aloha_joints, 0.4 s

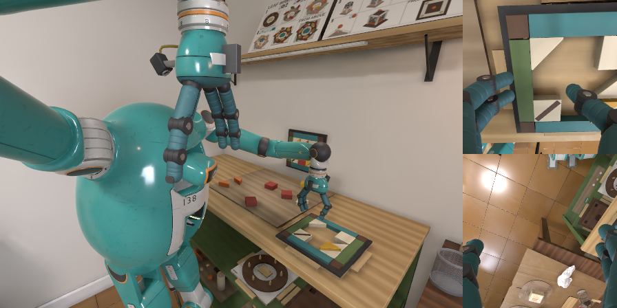R joints 121 84 -70 112 127 -109 -28, 327 -250 451, 0 0 -100, 0 100 0, 126, tips 0 -75 146, 12 74 147, -12 74 147. L joints 48 54 -33 97 -113 101 6, 467 297 86, 0 -1 -100, 84 -53 0, 59, tips 0 39 145, 12 -38 147, -12 -37 147. Torso joints 482. Base. Camera 472 -506 534, -38 88 -28, 92 39 0
[0.841, 0.947, -0.567, 1.685, -1.972, 1.765, 0.111, 0.47, 0.000, 0.039, 0.145, 0.012, -0.038, 0.147, -0.012, -0.037, 0.147, 2.111, 1.470, -1.220, 1.949, 2.221, -1.899, -0.494, 1.00, 0.000, -0.075, 0.146, 0.012, 0.074, 0.147, -0.012, 0.074, 0.147, 0.482, 0.000, 0.000, 0.000]

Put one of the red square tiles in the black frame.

[0.557, 1.174, -0.354, 1.800, -1.881, 1.702, 0.402, 0.47, 0.000, 0.039, 0.145, 0.012, -0.037, 0.147, -0.012, -0.037, 0.147, 2.112, 1.470, -1.220, 1.949, 2.221, -1.900, -0.493, 1.00, 0.000, -0.075, 0.146, 0.012, 0.074, 0.147, -0.012, 0.074, 0.147, 0.482, 0.000, 0.000, 0.000]
